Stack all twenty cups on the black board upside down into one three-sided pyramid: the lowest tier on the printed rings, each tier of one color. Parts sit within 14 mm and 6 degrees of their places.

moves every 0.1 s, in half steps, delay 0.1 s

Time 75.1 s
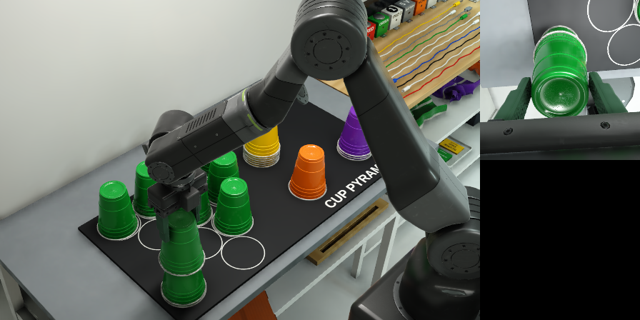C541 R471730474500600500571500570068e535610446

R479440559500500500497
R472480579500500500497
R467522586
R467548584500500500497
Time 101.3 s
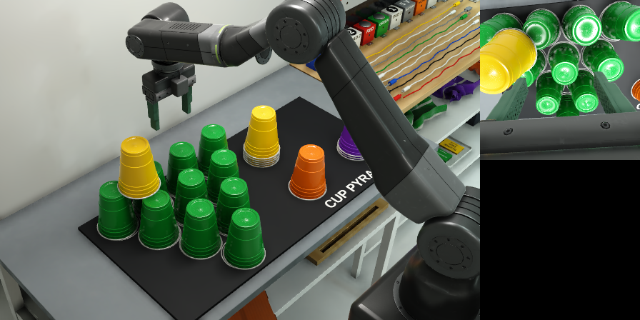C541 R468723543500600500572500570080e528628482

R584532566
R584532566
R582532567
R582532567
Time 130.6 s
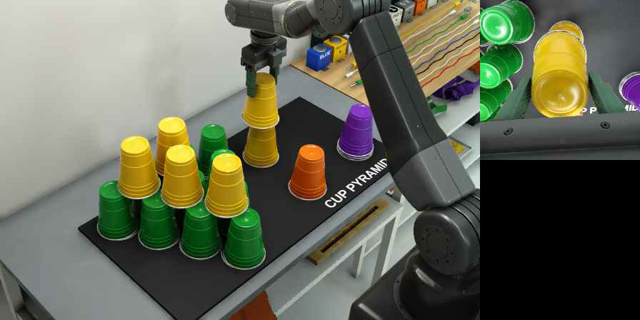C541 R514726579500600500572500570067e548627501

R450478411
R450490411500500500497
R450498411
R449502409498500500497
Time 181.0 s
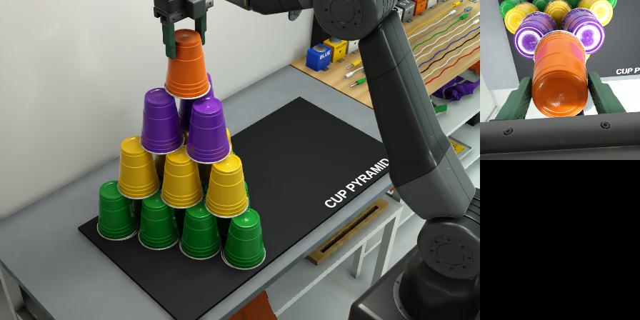C541 R474671531500600500572500570066e542610468

hold
R504510499
R504520499
R502518500
R502510500500500500520
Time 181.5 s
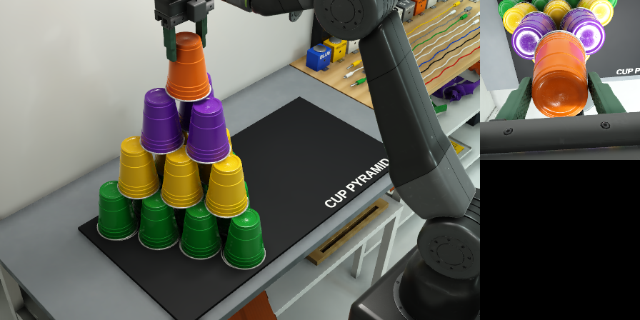C541 R474674531500600500572500570066e542610468

hold
hold
hold
hold
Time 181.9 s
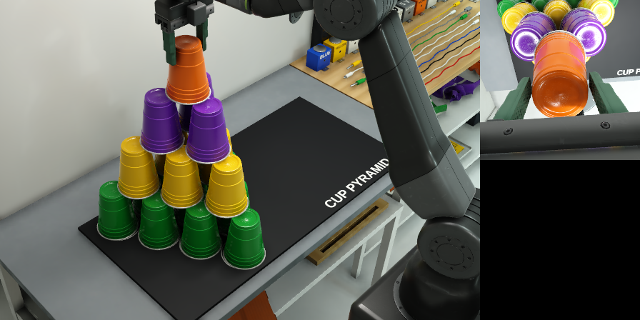C541 R474675531500600500572500570086e542610468

hold
R505498495
R517496484
R532492470
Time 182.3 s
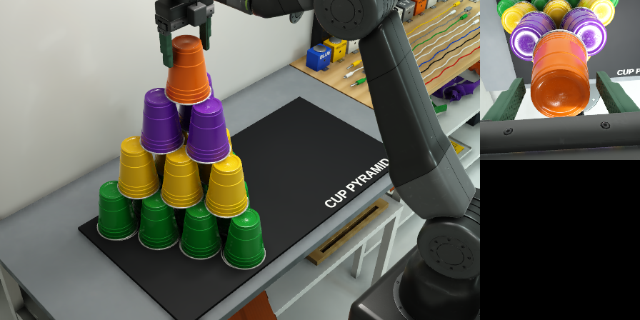C541 R475675530500600500572500570086e543609467

R548488451
R559486438500500500514
R566486433
R569486430
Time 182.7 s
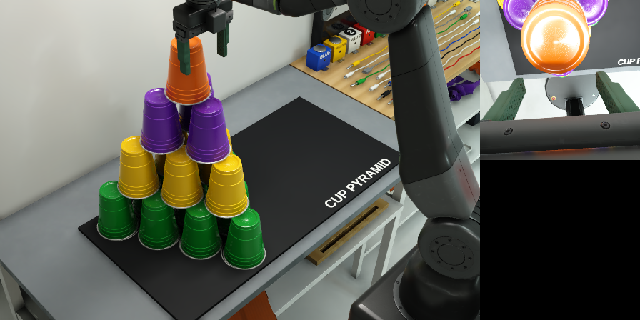C541 R489672516500600500572500570086e556601458

R571486427
R569486430
R563486436
R555488446
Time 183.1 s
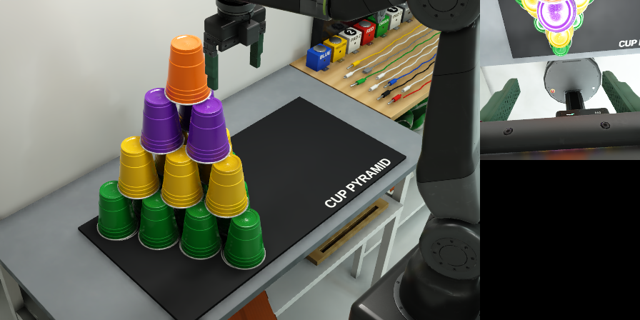C541 R501670503500600500572500570100e572594447

R540492460
R526494473
R513496487
hold
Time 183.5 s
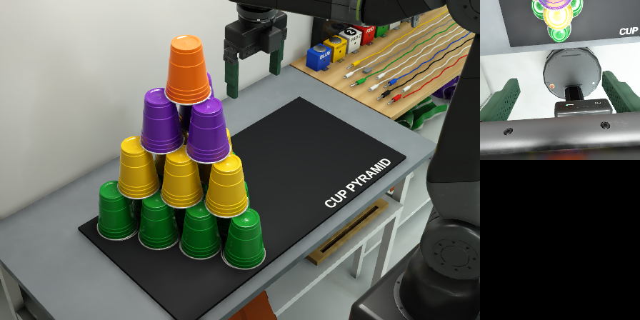C541 R508668497500600500572500570100e580592442

hold
hold
R502500500
hold
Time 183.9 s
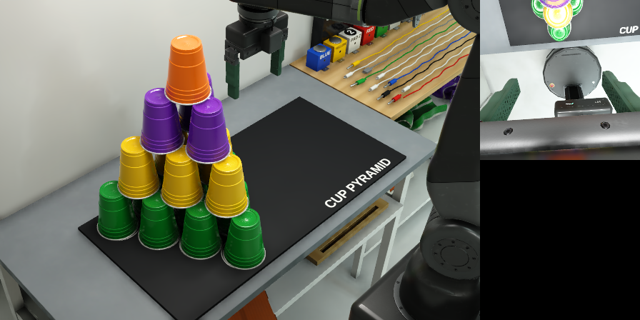C541 R507668497500600500572500570100e580593442

hold
hold
hold
hold
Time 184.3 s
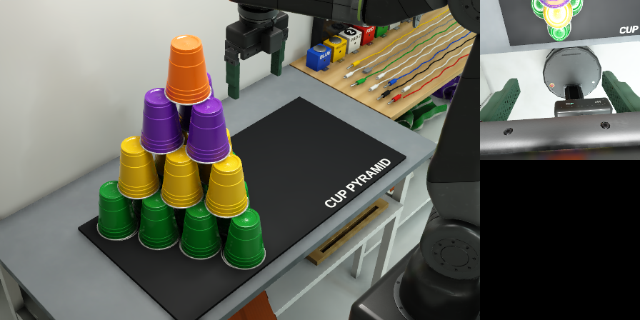C541 R507668497500600500572500570100e580592442

hold
hold
hold
hold
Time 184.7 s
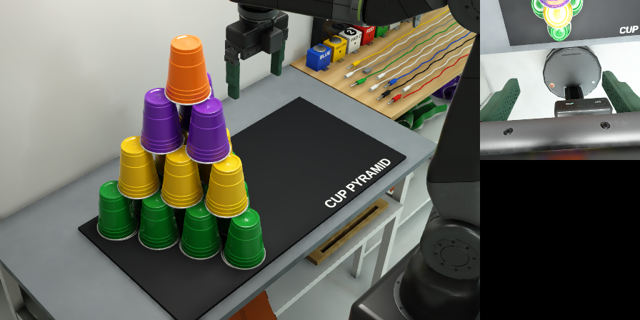C541 R507668497500600500572500570100e580592442

done
